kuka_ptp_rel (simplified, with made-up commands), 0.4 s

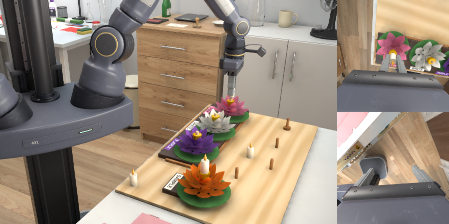R joints 9 8 -10 96 -19 70 -14, 395 -392 283, 0 0 -100, 0 -100 0, 110. L joints 48 18 -30 105 6 40 -40, 167 584 115, 0 0 -100, 63 -77 -1, 18. Torso joints 511. Base. Camera 1106 -193 585, -79 44 -42, 49 87 0

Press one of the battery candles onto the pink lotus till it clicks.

L: PTP_REL {A1 0.70, A2 1.17, A3 0.47, A4 -0.08, A5 0.82, A6 -1.01, A7 -0.64}
L: GRIP(9.6)
